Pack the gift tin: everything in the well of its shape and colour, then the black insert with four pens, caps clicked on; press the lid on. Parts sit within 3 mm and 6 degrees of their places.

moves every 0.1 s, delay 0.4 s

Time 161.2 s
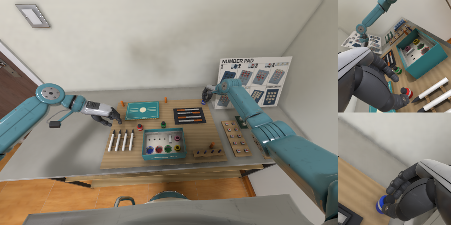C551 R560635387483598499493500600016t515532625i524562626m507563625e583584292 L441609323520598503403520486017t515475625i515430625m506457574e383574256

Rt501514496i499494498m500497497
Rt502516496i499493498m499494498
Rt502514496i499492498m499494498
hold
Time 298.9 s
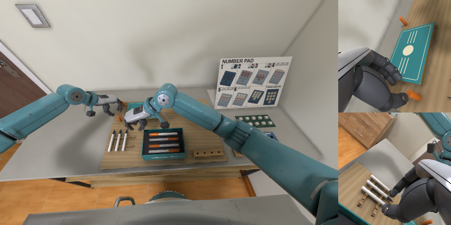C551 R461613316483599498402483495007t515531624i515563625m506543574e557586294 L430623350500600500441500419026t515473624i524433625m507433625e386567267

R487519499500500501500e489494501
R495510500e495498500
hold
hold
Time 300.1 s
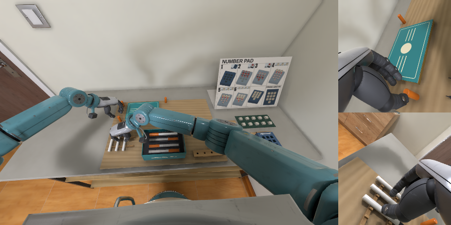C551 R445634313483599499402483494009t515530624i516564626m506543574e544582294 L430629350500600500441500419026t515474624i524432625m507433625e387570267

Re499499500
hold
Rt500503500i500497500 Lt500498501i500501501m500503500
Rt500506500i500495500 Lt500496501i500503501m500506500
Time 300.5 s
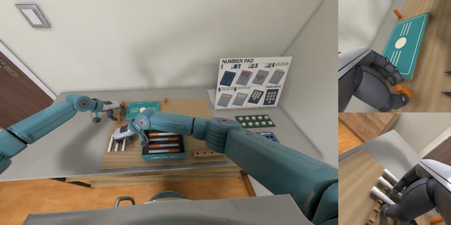C551 R446640313483599499402483494009t515530624i516564626m506543574e543581294 L430635350500600500441499419026t515474624i524432625m507433625e389572267

Ri500495500 Lt500496500i500504500
Rt500505500i501494500 Lt500494500i500506500m500506500
Rt500505500i501494500 Lt500494500i500506500m500506500
Rt500501499i500498499 Li500505500m500506500
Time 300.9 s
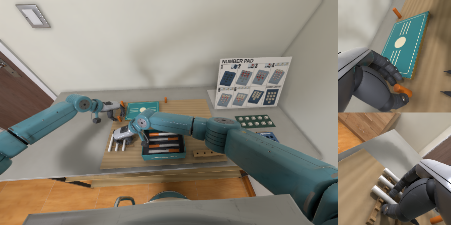C551 R446640313483598499402483494006t515532624i516562626m506543574e543581294 L430635350500600500441500419023t515473625i524433626m507435626e389572267

Rt500505498i500494498m500500499 Lt500495500i500506500m500506500
Rt501510496i502490496m500500497 Lt499499499i500506499m500501499
Rt501512496i502489496 Li500506499
Rm500500497 Li500505500
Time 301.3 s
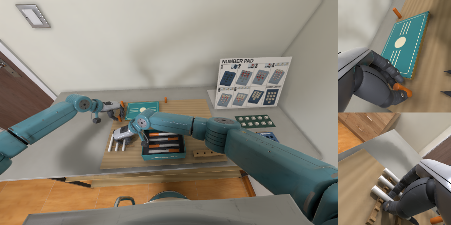C551 R446640313483598499402483494001t515535625i516558626m506543574e543581294 L430635350500600500441500419011t516467625i524440626m507442626e389572267

Rt501512496i501489496m500500497 Lt501492499i500501500m499505499
Rm500500497 Lt502488497i499502498m499507498
Ri502489496m500500497 Lt502488497i499502498
Li499504498
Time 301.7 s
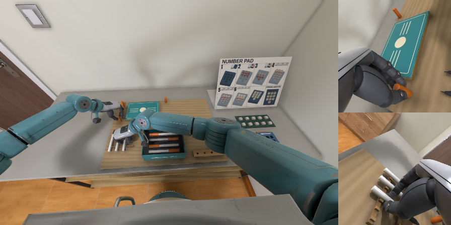C551 R446640313483598499402483494000t515536624i516557625m506544571e543581294 L430635350500600500441500419009t515468624i524445626m507442625e389572267

Rm500500497
Lt499491498
hold
R500499500m500500497 L500499500
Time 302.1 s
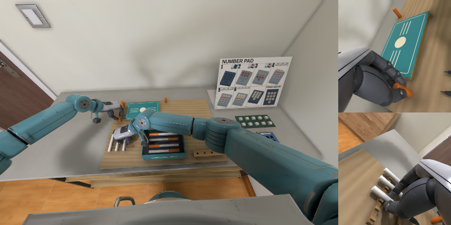C551 R446640313483598499402483494000t515536624i516557625m506544568e543581294 L430635350500600500441500419006t516465624i524444625m506444626e389572267

R500494500 L500494500
R500489500 L500489500
R500487500m500501499 L500487500
R501487500501499500500 L501487500500500499500
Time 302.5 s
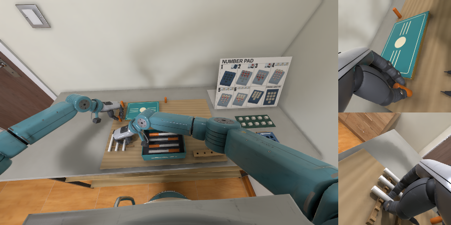C551 R446640313483598499402483494000t515536624i516557625m506544565e543581294 L430635350500600500441500419006t516465625i524445625m506444626e389572267

R508484500503499499500 L508485500498499499500
R517480500506500498500 L517481499496499499500
R527473500509500497500 L528473498494499499500
R534466500512499496500 L535466498493498498500
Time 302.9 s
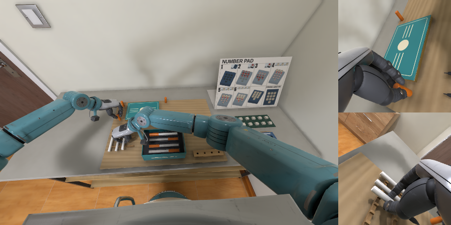C551 R446635313483598499402483493000t515536624i516557625m506545563e544579296 L430630350500600500441500419006t516465625i524445625m506444626e387570267

R538463501513499496500 L538462498492497498500
R540464502513499496500 L539462497491497498500t499489497
R543473508514499495500 L542466497491498498500t499488496m500507498
R547484515514499495500 L546473497491498497500i499505499e523490526
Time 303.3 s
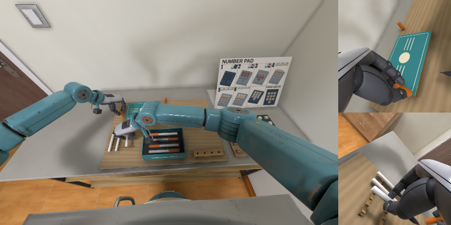C551 R456624314487598512401488491000t515536624i516557625m506545563e557573302 L441619349502600492443495418006t516465625i524445625m506444626e390568272

R550493516514498495500 L550485497491497497500t500488496m500507497
R552498513514498496500e546490493 L553494496491497497500i498505498m499508496
R554501507514499496500e548492487 L555499495492498497500i498505498
R555501502514499496500 L555500496492498497500
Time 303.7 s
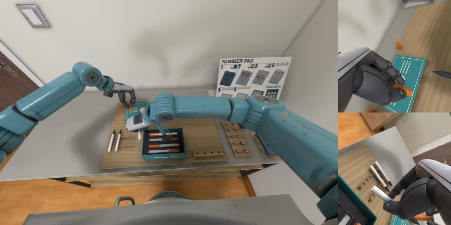C551 R475612318492594532401496488000t515536624i516557625m506545563e574566305 L459604348506598480446486417005t515464625i524445625m507443627e398563282

R554502496514499496500 L554501496492497497500
R553503492514499497500 L554501496493497497500
R553507488514499497500t502512496 L554501496493497497500
R551513487515499497500 L555500496492498497500
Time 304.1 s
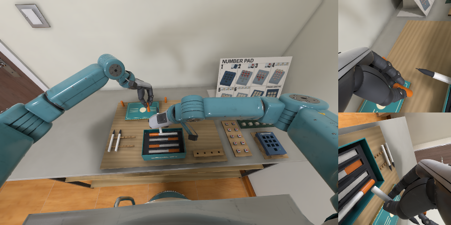C551 R498611323496586551401504486000t515536624i516557625m506545563e595563299 L482603346511594468448478417005t515465625i523445625m506444626e412564291

R547524492515500497500 L555500495492498497500
R542533498514500497500 L554501495493497497500
R539538500514499497500 L551501496493497497500t500487496e543489505
R535538500513499498500 L545502496494498497500e538482505
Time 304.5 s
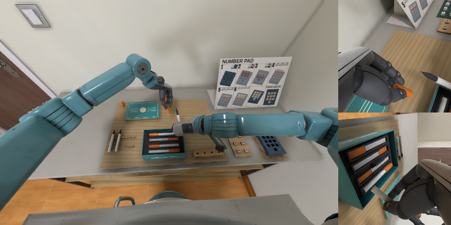C551 R520614319498573568402511485000t515536624i516557625m506545563e615564284 L506603344517589457450470419005t515465625i523445625m506444626e431564297

R525532500509499498500 L531507495496498498500e525486503
R514524500505499499500 L517512494e512495501
R505514501 L506510496e503500500
L502504499500500499500
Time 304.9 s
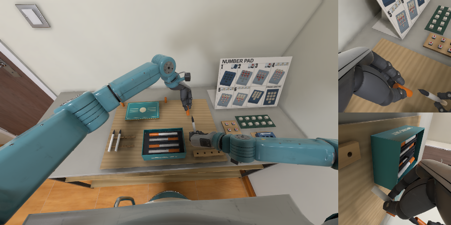C551 R537628319499558582402517488000t516536624i516557625m506545563e625567267 L527603341522583448451463421005t515465625i523445625m506444626e450559300

hold
hold
R500501500 L500502499501499500500
R500503500 L500506498503498499500e491502501
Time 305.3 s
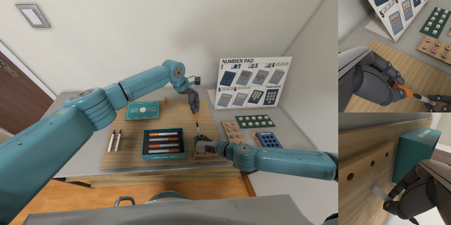C551 R541635319499554584402518487000t516536624i516557625m506545563e626570263 L532607340523582447452462421005t515465625i523445625m506444626e453558300

L500507497e490501501
L500506497502499499500e493500501
L501504498e496500500
hold
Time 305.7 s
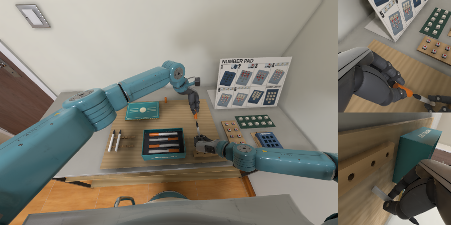C551 R541635319499554584402518488000t516536624i516557625m506545563e625570263 L532608340524583449453464419005t515465625i523445625m506444626e451559300

hold
hold
hold
L501505496e499499501
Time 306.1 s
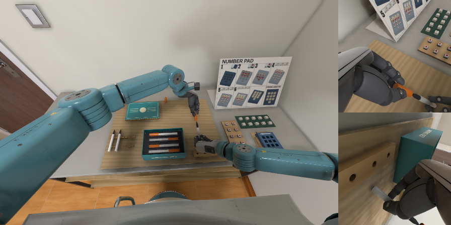C551 R541635319499554584402518488000t516536624i516557625m506545563e625570263 L533610339526583451453466418005t515465625i523445625m506444626e450559300

L503511493e498499500
L504514491e499502499
L504514491e499505498
L504512492t499487496
Rt503511497 L503510493t499490497i499504498m500506497
R500500500 Lt500497499i500501499m500502499
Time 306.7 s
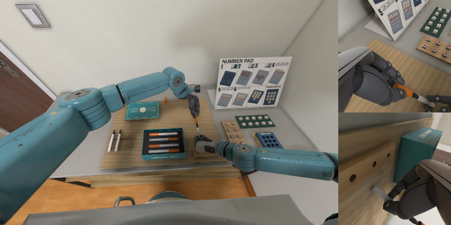C551 R541635319499554584402518488000t516536624i516557625m506545563e625570263 L534612337526583451453466418005t515465625i523445625m506444626e449559300

L500502499t500501500i500499500m500499500
R500500500501500500500 Lt500501500i500499500m500499500
Lt500502500i500498500m500498500
Lt500502500i500497500m500498500
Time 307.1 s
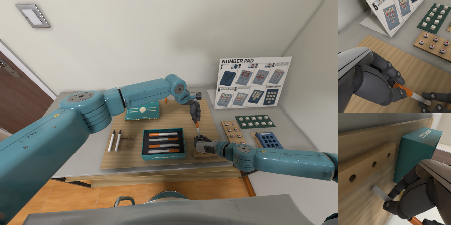C551 R541635319499554584402518487000t516536624i516557625m506545563e625570263 L535617334525583451453466418005t515465625i523445625m506444626e449561299

Lt500505499i500494500m500493499
Li500492500m500493499
Li500495500m500495499
Lt500501500
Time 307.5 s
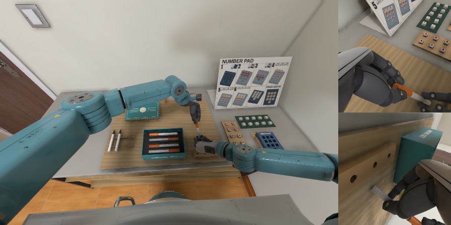C551 R541635319499554584402518488000t517536624i516557625m506545563e625571263 L535617334526583451453466418010t515467625i524443625m506442626e449561299

L500499501
L498495504m500501500
L497490507
L496488508
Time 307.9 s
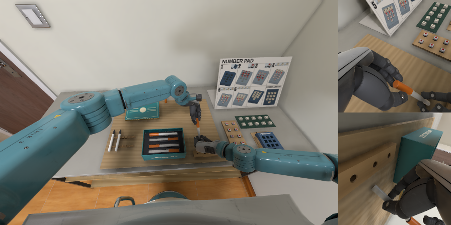C551 R541635319499554584402518488000t517536624i516557625m506545563e625571263 L535617333525583451453466418021t515471624i524436625m506435625e449561299

Rt500512496 L497489507
hold
L500498501
hold
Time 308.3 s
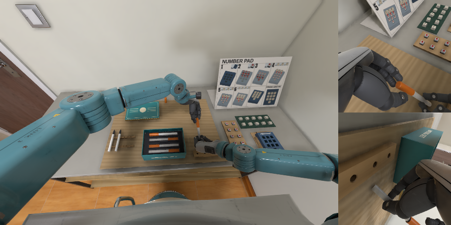C551 R541635319499554584402518488000t517536624i516557625m506545563e625571263 L534615336526583451453466418020t515471624i524436625m506436625e449559300

Lt500495500i500504500m500505500
hold
Li500505500
Lt500496500i500505500m500505500
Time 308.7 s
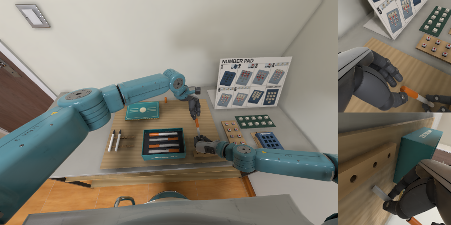C551 R541635319499554584402518488000t516536624i516557625m506545563e625571263 L534612337526583451453466418020t515471624i524436625m506436625e449558300

Lt500496500i500505500m500505500
Lt500496500i500505500m500505500
Lt500496500i500505500m500505500
Lt500496500i500505500m500505500
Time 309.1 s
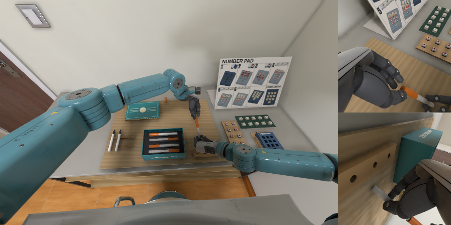C551 R541635319499554584402518488000t516536624i516557625m506545563e625571263 L534612337526583451453466418011t515467624i524440625m506441625e449558300

Lt500496500i500505500
Lt500496500i500503500
Lt500497499i500502499m500502499
Lt500493497i499504498m500503498
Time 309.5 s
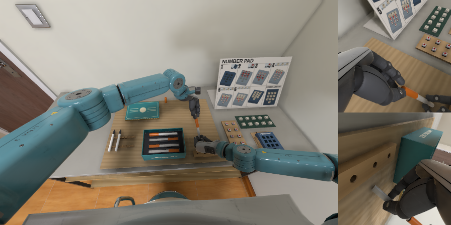C551 R541635319499554584402518488000t516536624i516557625m506545563e625571263 L534612337526583451453466418001t516462624i524446626m506447625e449558300

Lt501489496i498506498m500505497
Lt500496499i499502499m500502499
hold
L500500500499500500500
L501501501498501500500
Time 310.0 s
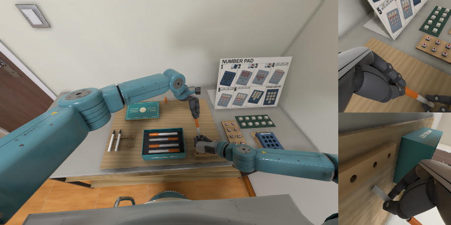C551 R541635319499554584402518488000t516536624i516557625m506545563e625571263 L534612337526583451453466418000t516458624i524450625m507450625e449558300

R500501500 L501502501497502501500
L502502500496502501500t500497499
L502504498497501501500
L503507495
L502509494499500500500
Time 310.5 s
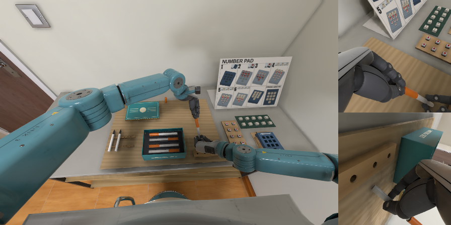C551 R541635319499554584402518488000t516536624i516557625m506545563e625571263 L534613337525582449452464420000t515458624i524449625m507450625e451558300

L503511492t500495498i499503499m500501500
L503512492t501490497i499505499m500502500
L503510492t501488496i499506498m500503500
hold
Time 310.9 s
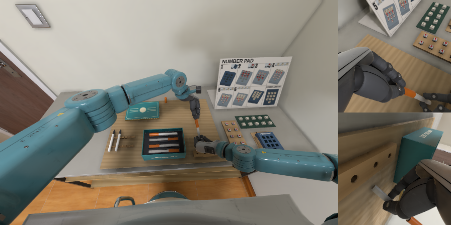C551 R541636319499554584402518488000t516536624i516557625m506545563e625571263 L535614336523581446452461421000t515459624i524449625m506452624e453559299

hold
hold
L501501497
L499493503
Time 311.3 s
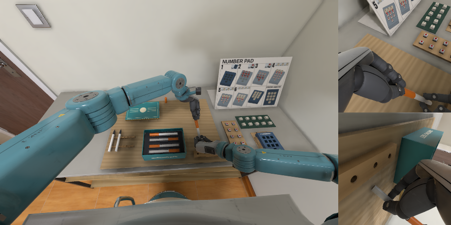C551 R541636319499554584402518488000t516536624i516557625m506545563e626571263 L535615336524581446452462421000t515459624i524451625m506453623e454560299

L498487508
L494484511501500500500i498504498m499503498
L486489506503503500500t500496498i499499500m500498499
R499499500499501500500 L477495499505506500500t500507500i501490501m501488501
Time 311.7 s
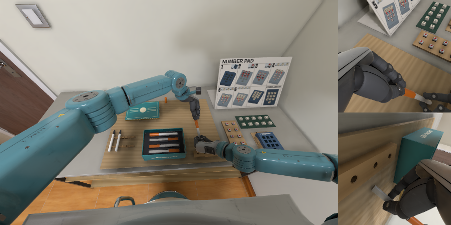C551 R541636319499554584402518488000t516536624i516557625m506545563e625571263 L534614336523580445452461422000t516458624i524451625m507452624e454559299

R497494500498503500500 L467499494508510500500t499515500i500488500m501482501e458499502
R493489499496507499500 L458500491510513500500t499516501i501488500m500484501e450498500
R489486498494512499500 L453499490511514501500i499489500
R486485497492515499500t502512496 L452499490511514501500
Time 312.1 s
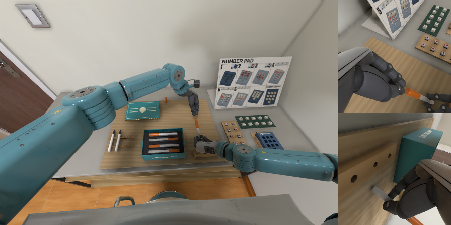C551 R541636319499554584402518488000t516536624i516557625m506545563e625571263 L530609339522582447449463422000t516457624i524449625m506450624e448557300

R485485496491516500500e481510522 L452499490512514500500
R485485496490517500500e478512523 L452500490511515499500i500499500
R485485497490517500500 L452500490511515498500
R485485497490517500500 L452500490511514497500
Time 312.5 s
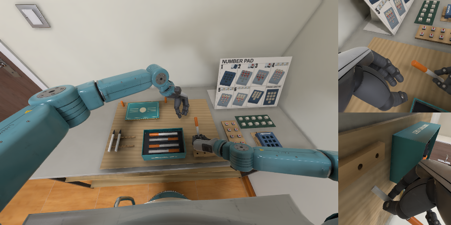C551 R538631318510559580402518499000t516536624i516557625m506545563e622573268 L512609335512590457436474428024t515473624i524435625m507433625e427557299

R485484497491518501500 L451499490511514497500
R485484497491518502500 L451500490510515497500e458498471
R485485497491517502500 L451500490510515496500e461497468
R485487498491517502500 L451500490510514495500e464499465
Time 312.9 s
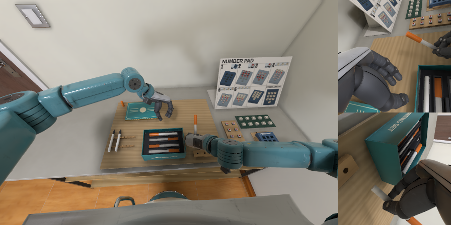C551 R532625316528570566404520520000t516536624i516557625m506545563e612578277 L491609331506596472421488439026t515474624i524433625m507433625e406557290

R483491497491517504500 L450500490510514494500e467500464
R482495496491518505500 L451501490509514494500
R482497496492518505500 L452501491509514494500
R481498496493517505500 L455500492508514494500
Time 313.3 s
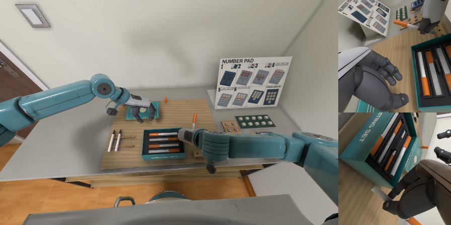C551 R526619314540579547411521541000t516536624i516557625m506545563e598583285 L470609328508599487410501456026t515474624i524433625m507433625e389557276

R481500495493517505500 L464501493507511495500
R481500496492517506500 L475502495505507497500
R482499496492517506500 L487501498502504499500
R482500495493517506500
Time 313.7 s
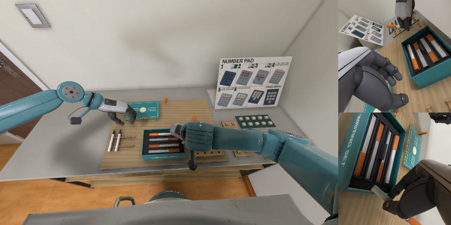C551 R519617312544586525423522560000t516536624i516557625m506545563e585588287 L450609324515599499404514476026t515474624i524433625m507433625e379557262

R482500495494516507500e480503500 L500500500500500500500
R482499496495516508500e485497505
R482499495496517508500e489493508
R482500495496517509500e491493508
